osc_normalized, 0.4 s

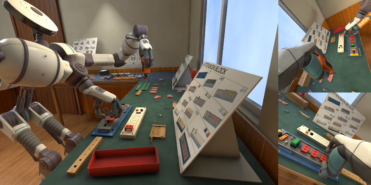R 637 -112 35, 5 0 -100, 100 8 5, 24, tips 24 27 134, 25 89 135, 8 54 93. L 703 288 241, -1 0 -100, -64 77 1, 36, tips 22 -29 153, 30 -85 154, 6 -86 154. Base. Camera 975 -629 329, -33 90 -28, 95 32 -6

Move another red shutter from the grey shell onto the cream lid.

[-0.001, 0.001, -0.035, 0.000, 0.000, 0.000, 0.60, 0.000, 0.000, 0.000, 0.000, 0.000, 0.000, 0.000, 0.000, 0.000, 0.000, 0.000, 0.000, 0.000, 0.000, 0.000, 0.65, 0.000, 0.000, 0.000, 0.000, 0.000, 0.000, 0.000, 0.000, 0.000, 0.000, 0.000, 0.000]
